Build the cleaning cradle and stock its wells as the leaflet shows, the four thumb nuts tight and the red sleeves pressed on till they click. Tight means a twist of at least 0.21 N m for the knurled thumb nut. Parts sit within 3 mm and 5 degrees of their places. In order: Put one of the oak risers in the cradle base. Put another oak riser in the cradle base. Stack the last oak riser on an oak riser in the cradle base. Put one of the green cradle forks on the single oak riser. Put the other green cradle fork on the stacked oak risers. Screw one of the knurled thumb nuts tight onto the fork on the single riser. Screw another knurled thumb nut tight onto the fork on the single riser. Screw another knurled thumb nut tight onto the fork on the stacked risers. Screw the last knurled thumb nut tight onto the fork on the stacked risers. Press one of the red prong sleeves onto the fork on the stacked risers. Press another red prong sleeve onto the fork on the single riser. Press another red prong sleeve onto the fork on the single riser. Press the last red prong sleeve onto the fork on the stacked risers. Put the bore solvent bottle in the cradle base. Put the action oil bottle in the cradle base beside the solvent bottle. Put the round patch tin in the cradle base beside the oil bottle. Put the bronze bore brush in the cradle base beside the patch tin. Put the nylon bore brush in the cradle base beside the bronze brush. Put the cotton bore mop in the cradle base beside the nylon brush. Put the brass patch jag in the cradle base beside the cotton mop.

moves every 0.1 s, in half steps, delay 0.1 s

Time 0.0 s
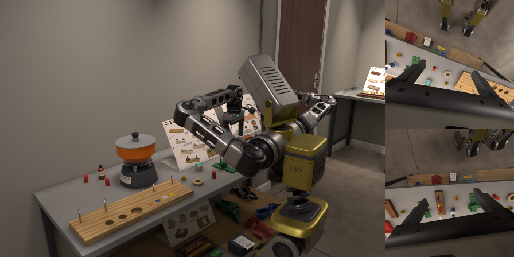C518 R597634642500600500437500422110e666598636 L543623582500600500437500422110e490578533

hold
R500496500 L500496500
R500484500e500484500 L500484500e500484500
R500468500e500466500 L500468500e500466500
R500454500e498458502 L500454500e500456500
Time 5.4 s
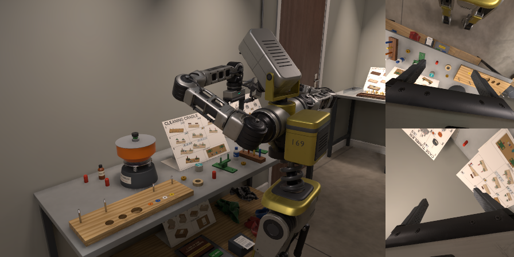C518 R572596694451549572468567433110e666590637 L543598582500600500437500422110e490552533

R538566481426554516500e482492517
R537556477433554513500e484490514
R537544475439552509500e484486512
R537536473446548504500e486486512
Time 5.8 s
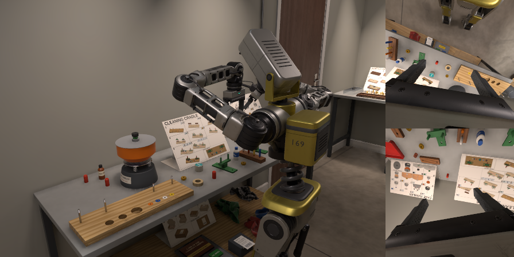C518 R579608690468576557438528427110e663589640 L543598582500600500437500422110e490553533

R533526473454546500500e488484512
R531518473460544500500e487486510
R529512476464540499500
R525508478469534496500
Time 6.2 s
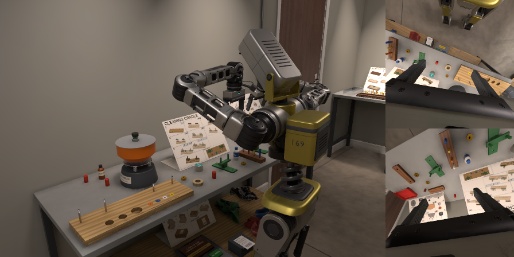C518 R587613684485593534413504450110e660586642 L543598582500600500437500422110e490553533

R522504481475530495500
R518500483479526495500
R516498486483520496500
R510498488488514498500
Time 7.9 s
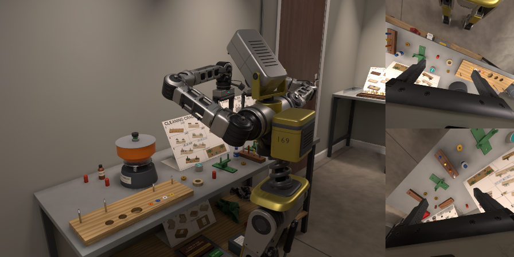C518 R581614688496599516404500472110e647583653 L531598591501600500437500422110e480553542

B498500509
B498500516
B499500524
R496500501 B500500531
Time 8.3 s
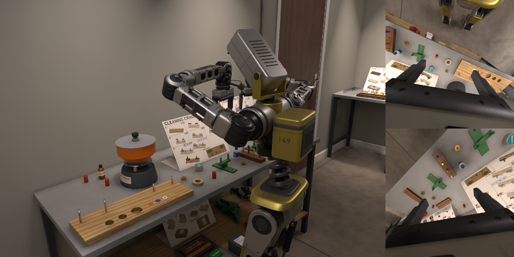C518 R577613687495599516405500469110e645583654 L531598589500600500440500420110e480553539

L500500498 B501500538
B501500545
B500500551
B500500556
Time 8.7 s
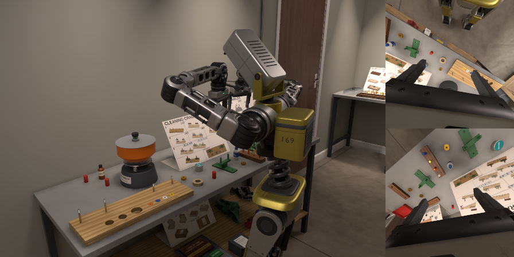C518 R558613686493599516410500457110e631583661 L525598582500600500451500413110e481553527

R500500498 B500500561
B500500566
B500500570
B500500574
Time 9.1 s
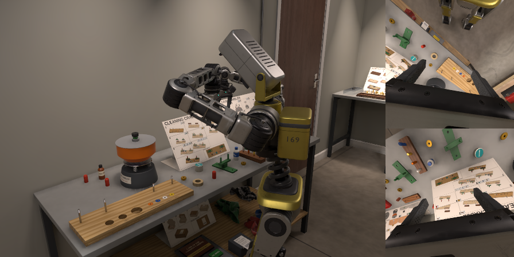C518 R531614679490599514420500441110e608583668 L518598571500600500468500405110e485553509

B500500577
R498500500 L500500498 B500500580
B500500581
B500500582
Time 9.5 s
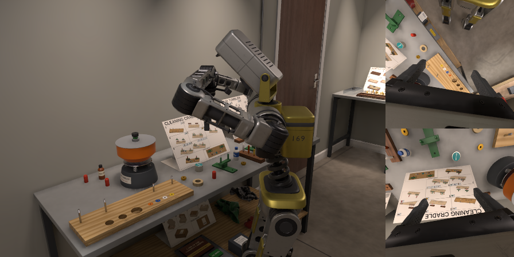C518 R499614663487599511436500423110e577583671 L512598555500600500492500400110e495553488

B500500583
B500500584
B500500583
B500500581
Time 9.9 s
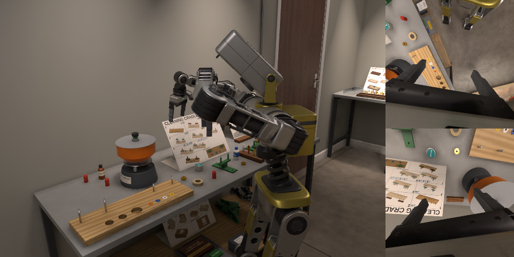C518 R470614638485599507457500409110e544583666 L511598537500600500517500401110e511553468

B500500578
B500500576
B500500573
B500500569
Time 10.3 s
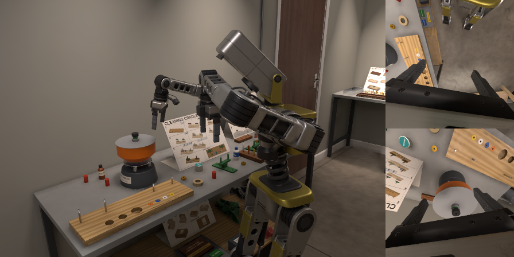C518 R450614609483599504480500402110e515583654 L513598521500600500540500408110e530553453

B500500564
B500500560
B500500555
R502500502 B500500548
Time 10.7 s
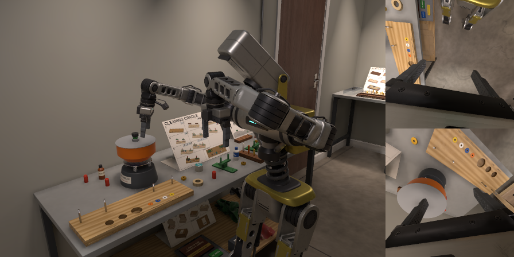C518 R439614583483599500499500400110e493583638 L518598508500600500557500418110e548553445

B500500542
L498500502 B500500536
B500500529
B500500522
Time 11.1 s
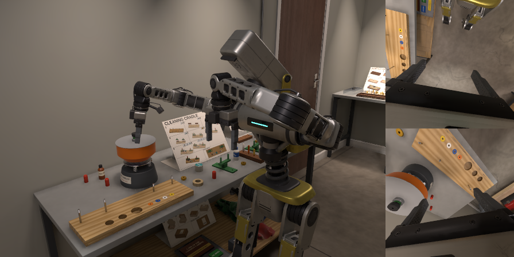C518 R435614566483599498512500401110e481583626 L522598501500600500566500425110e561553441

R498500502 B500500515
R501500504 B500500507
hold
L500500502
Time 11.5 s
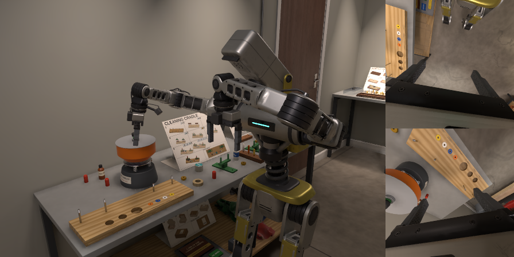C518 R434614561483598497515500401110e477583621 L524598499500600500569500428110e566553441

hold
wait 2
B498500500
B492500499
B483500499
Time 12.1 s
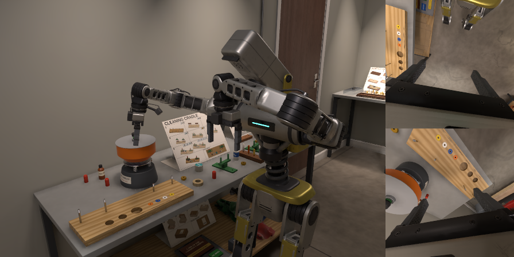C518 R435614561483599497515500401110e478583622 L524598499500600500569500428110e566553441

B475500499
B467500498
B460500498
B453500497
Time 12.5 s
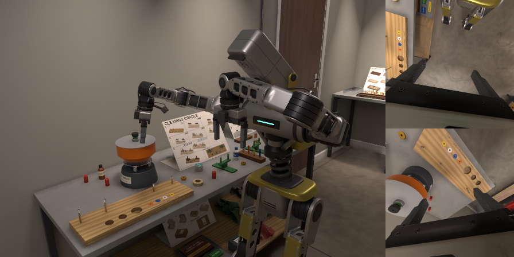C518 R444614570483599498515500401110e489583632 L533598508500600500569500427110e576553451

B447500497
B442500497
B438500497
B435501496
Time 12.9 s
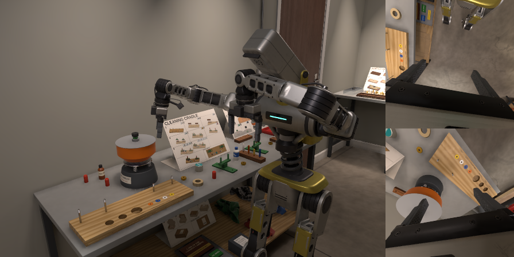C518 R459614585483599498514500401110e503583646 L547598522500600500568500427110e588553464

B432501496
B431500496
B430500496
B430500496
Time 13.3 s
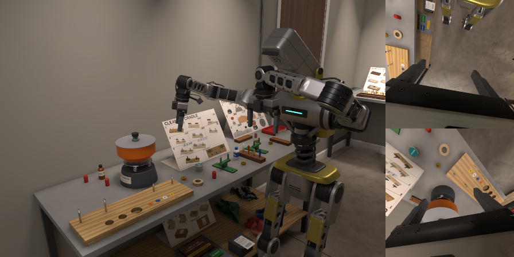C518 R481613607483598498513500401110e526583667 L569598543500600500567500426110e609553484

B432500496
B434500496
B438501496
B442501497
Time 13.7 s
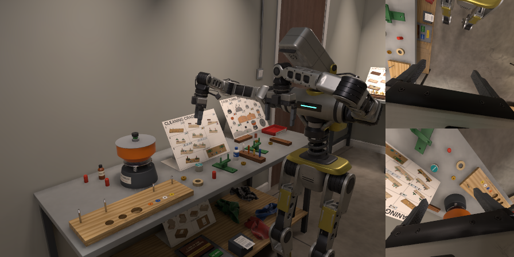C518 R504613629483598498512500401110e549583688 L591598564500600500566500425110e630553504

B447500497
B452500497
B459500497
B466500498
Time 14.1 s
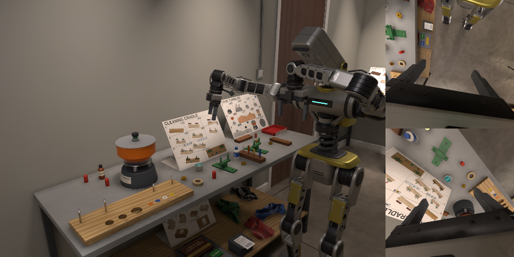C518 R522613646483598498511500401110e568583705 L608598580500600500566500425110e647553520

B474500499
B482500499
B491500499
B496500500
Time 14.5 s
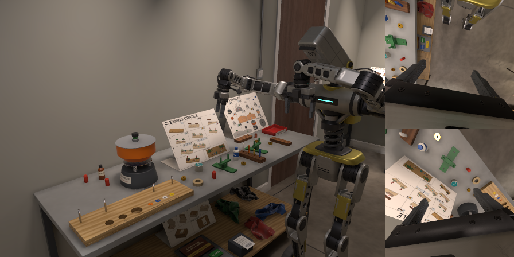C518 R532613655483598498510500401110e577583713 L618598589500600500565500424110e656553528

B493500500
B485500500
B477500500
B469500501
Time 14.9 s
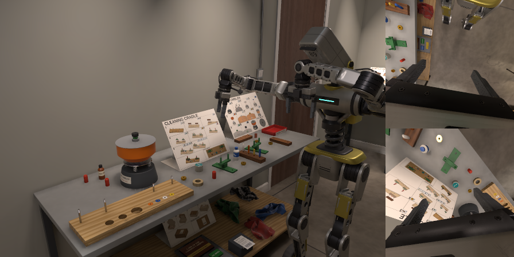C518 R534614657483599499510500401110e580583715 L620598590500600500565500424110e659553530

B461500501
B454500501
B448500500
B443500500
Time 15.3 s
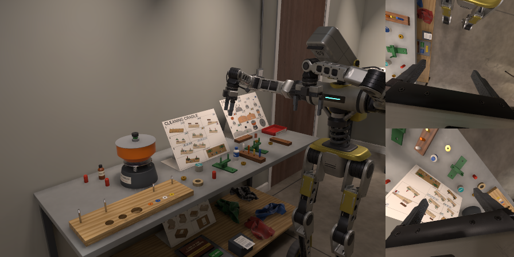C518 R546614667483599498510500401110e592583726 L632598601500600500565500424110e671553541

B439500501
B436500501
B433500501
B431500501
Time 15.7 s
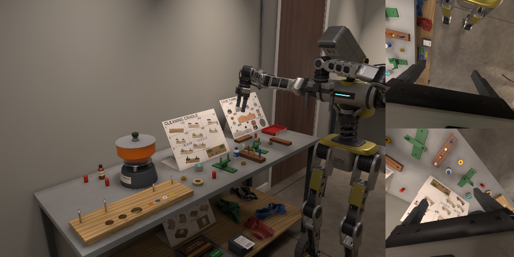C518 R566614684483599498511500401110e612583743 L652598618500600500566500424110e691553558

B430500501
B430500501
B431499501
B433499501
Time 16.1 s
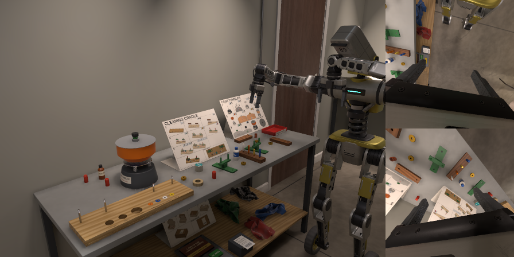C518 R592614707483598498511500401110e641583768 L679598641500600500566500425110e721553583

B437500501
B441500501
B446500501
B451500501
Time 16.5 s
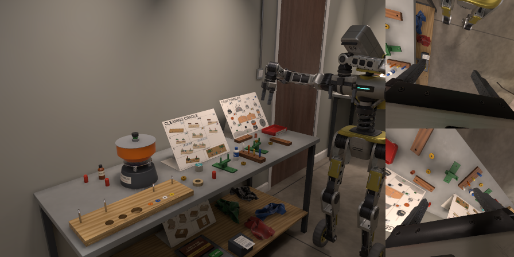C518 R611613722483598498511500401110e656583781 L697598657500600500566500425110e736553597

B457500500
B464500500
B472500500
B480500501
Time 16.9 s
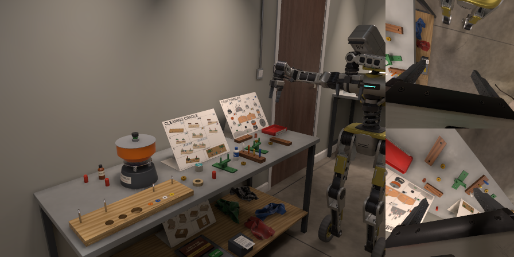C518 R626613736483598498511500401110e673583796 L713598671500600500566500425110e753553611

B488500500
hold
hold
R500504498500502500460
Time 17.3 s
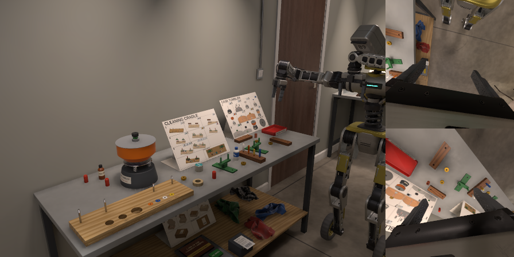C518 R630613739483598498511500401110e675583798 L716598674500600500566500425110e756553614

R504516501500508498460
R509534507497514496472
R511556509495524495500
R516572510495532495500
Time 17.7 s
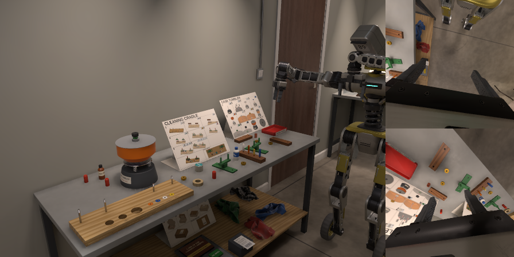C518 R630617739484599498505499400068e676585798 L716598673500600500566500425110e755553613

R520582511497534494500
R520584513497536492500
R520584513495538493500
R520586513497538492500
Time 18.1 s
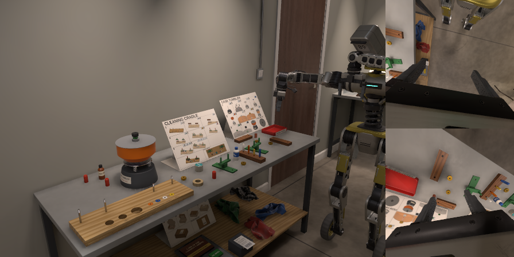C518 R634634742489599499480497402068e680589802 L716598673500600500566500425110e755553613

R520586513497538492500
R518584512497536494500
R518584512499536494500
R520582511499538494500
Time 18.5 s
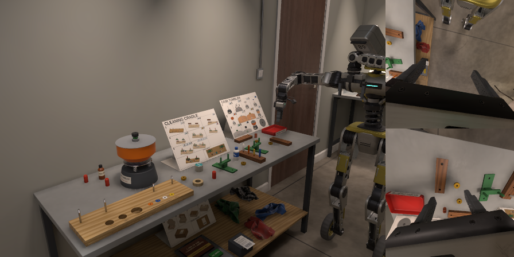C518 R638653745494600499453497412068e682591804 L716598673500600500566500425110e755553613

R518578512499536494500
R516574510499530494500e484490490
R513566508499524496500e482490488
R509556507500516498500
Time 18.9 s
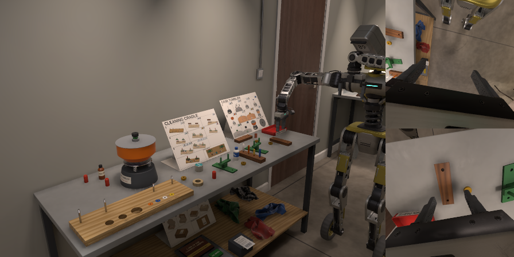C518 R642673747499600500429500429068e679589802 L716598673500600500566500425110e755552613

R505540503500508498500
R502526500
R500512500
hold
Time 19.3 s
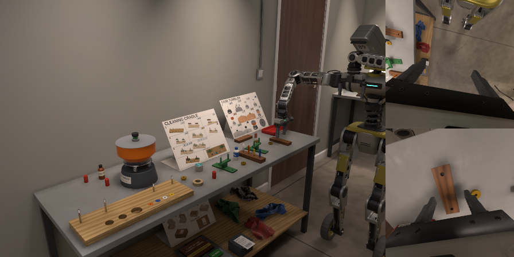C518 R643681748500600500425501433068e677589800 L716598673500600500566500425110e755553613

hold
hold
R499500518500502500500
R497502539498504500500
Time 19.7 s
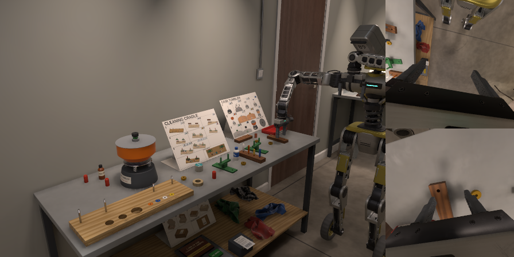C518 R643681748500600500426500433068e677589800 L716598673500600500566500425110e755553613

R495504551498504500500
R495506553500504502500
R495522537e505494507
R497538519e484494490
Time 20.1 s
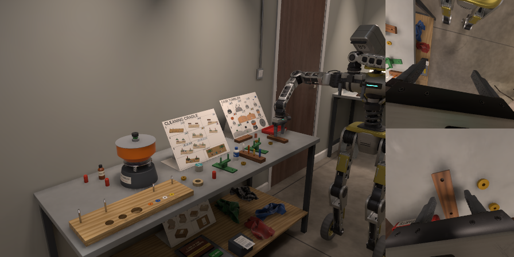C518 R642682758500600500424500435068e683590805 L716598673500600500566500425110e755553613

R499542506e477498483
R500536502
R500526500
R500518500
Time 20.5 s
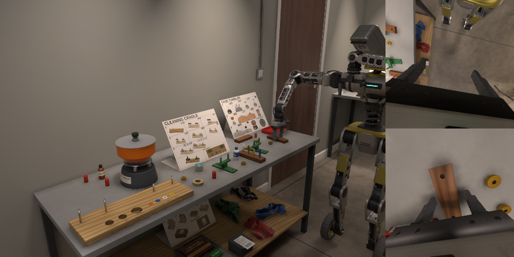C518 R642690760500600500424500436068e679589802 L716598673500600500566500425110e755553613

R500510500
hold
hold
R500500500500500500460
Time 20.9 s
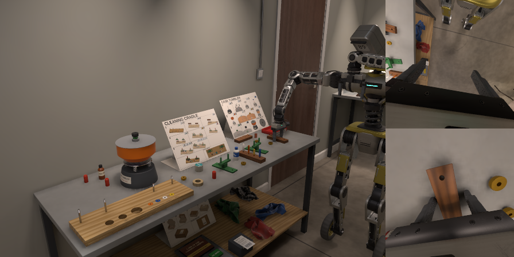C518 R642693760499600500423499436068e678589800 L716598673500600500566500425110e755553613

R500500500500500500460
R500500500500500500460
R500500500500500500490
R500500500500500500490
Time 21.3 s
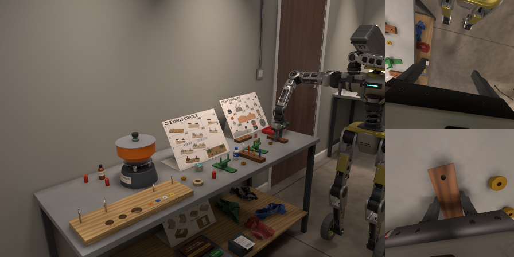C518 R642693760499600500423500436045e678589800 L716598673500600500566500425110e755553613

R500500500500500500490
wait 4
R500478500
R500456498500498500500
R492442489500490500500
R487442482500480500500
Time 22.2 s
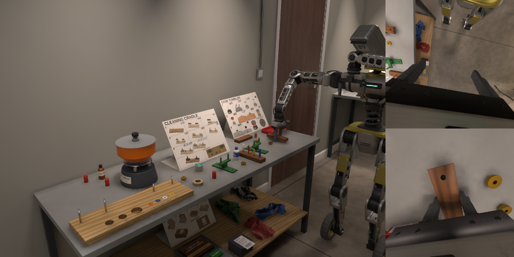C518 R642688760499600500424499435045e680589803 L716598673500600500566500425110e755553613

R482452472500470500500
R477464467500464500500
R475472463500462500500
R475478463500462500500
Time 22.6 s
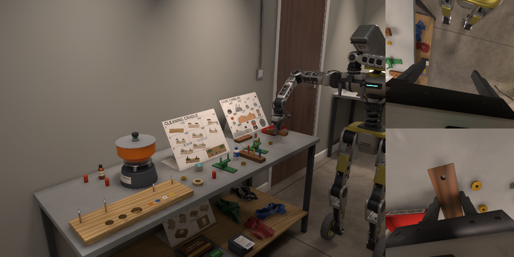C518 R638677755499600500439499421045e680588803 L716598673500600500566500425110e755553613

R475480465500462500500
R475478465500462500500
R475478463500462500500
R475478463500462500500
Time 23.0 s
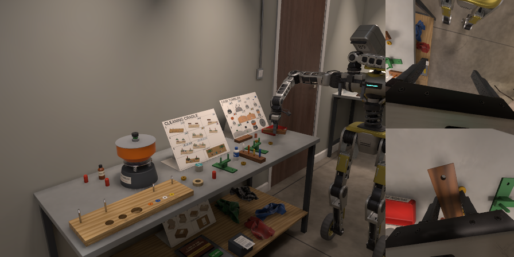C518 R633673747499600500465500407045e675588798 L716598673500600500566500425110e755553613

R477478465500462500500
R477478465500464500500
R475478463500464500500
R475478465500462502500
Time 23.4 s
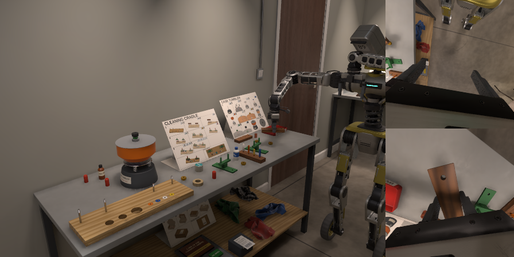C518 R628668739500600500493500400045e670587792 L716598673500600500566500425110e755553613

R477480467500464502500
R480482471500468500500
R483484476500474500500
R485488480500480500500
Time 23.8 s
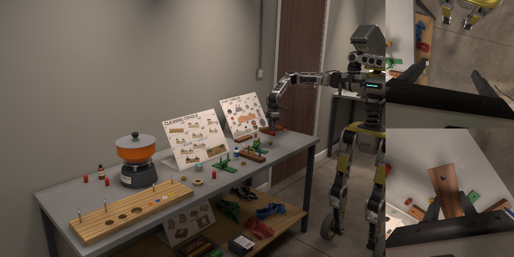C518 R623664732499600500520500402045e665587786 L716598673500600500566500425110e755553613

R492492485500486500500
R495494493500490500500
R497496496
hold
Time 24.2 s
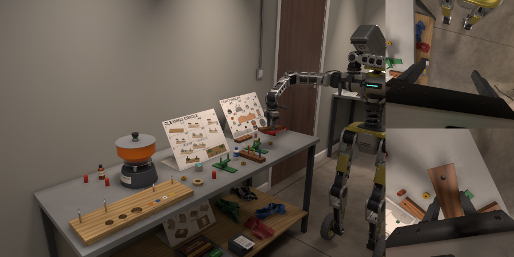C518 R620661728499600500532500405045e664586783 L716598673500600500566500425110e755553613

hold
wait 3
R502500502
hold
hold
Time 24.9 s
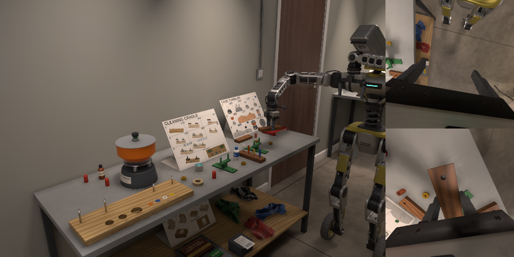C518 R621662728499600500532500405045e664587783 L716598673500600500566500425110e755553613

R500500500
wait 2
B504500500
B511500500
B518500500
B523500500
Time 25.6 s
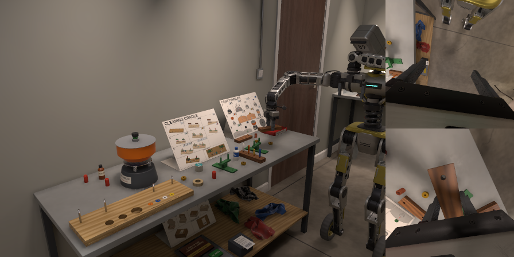C518 R619661727499600499532500405045e662587782 L715598672500600500566500425110e754553612

B528500500
B533500500
B539500500
B543500500
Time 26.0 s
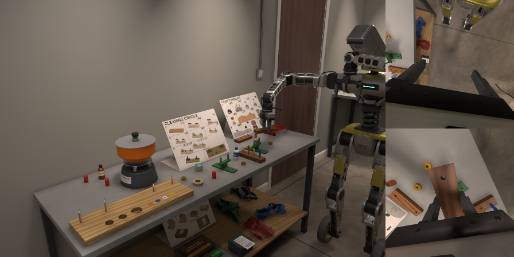C518 R610661719499600499532500405045e653587774 L706598664500600500566500425110e745553604

B548500501
B552500501
B556500500
B559500500
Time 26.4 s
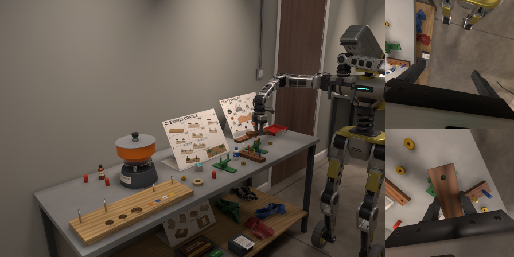C518 R595661705499600500532500405045e638587760 L690598650500600500566500425110e729553590

B563500500
B566500500
B568500500
B570500501
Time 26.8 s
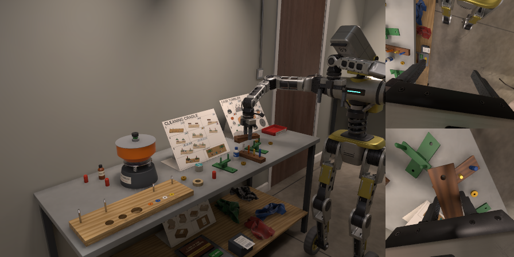C518 R571662685499600500532500405045e611587737 L667598630500600500566500425110e703553567

B571500501
B572500500
B573500500
B573500500
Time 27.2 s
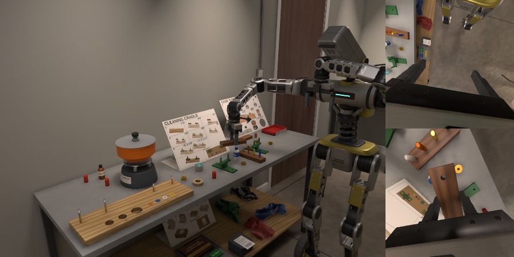C518 R550662666499600500532500405045e593587721 L646598611500600500566500425110e686553552

B573500501
B572500501
B571500500
B569500500
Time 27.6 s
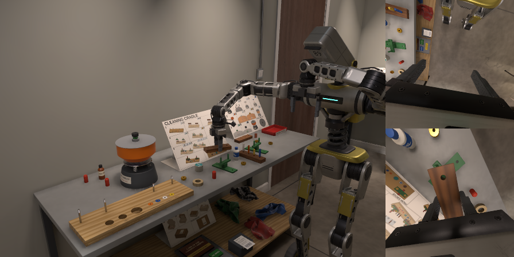C518 R526662645500600500532500405045e569587700 L622598590500600500566500425110e662553530

B567500500
B564500500
B561500500
B558500501
